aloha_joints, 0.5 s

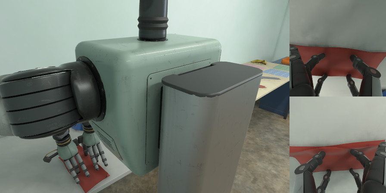R joints 89 5 -128 91 -46 1 -7, 458 9 28, -3 10 -99, -100 -5 3, 65, tips 0 -43 145, 23 102 130, 0 40 147, -23 101 131. L joints 73 30 -105 98 -63 -14 -23, 451 98 25, -3 -11 -99, 100 3 -3, 65, tips 0 42 145, 23 -101 131, 0 -41 147, -23 -101 131. Torso joints 802. Base. Camera -267 307 684, 68 -61 -41, -66 -75 2
[1.274, 0.521, -1.825, 1.713, -1.104, -0.244, -0.394, 0.52, 0.000, 0.042, 0.145, 0.023, -0.101, 0.131, 0.000, -0.041, 0.147, -0.023, -0.101, 0.131, 1.552, 0.089, -2.231, 1.580, -0.807, 0.014, -0.128, 0.52, 0.000, -0.043, 0.145, 0.023, 0.102, 0.130, 0.000, 0.040, 0.147, -0.023, 0.101, 0.131, 0.802, 0.000, 0.000, 0.000]

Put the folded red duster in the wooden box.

[1.260, 0.511, -1.831, 1.692, -1.090, -0.249, -0.408, 0.53, 0.000, 0.042, 0.145, 0.023, -0.103, 0.128, 0.000, -0.041, 0.147, -0.023, -0.103, 0.129, 1.533, 0.081, -2.238, 1.557, -0.799, 0.011, -0.139, 0.52, 0.000, -0.043, 0.145, 0.023, 0.103, 0.129, 0.000, 0.041, 0.147, -0.023, 0.103, 0.129, 0.802, 0.000, 0.000, 0.000]
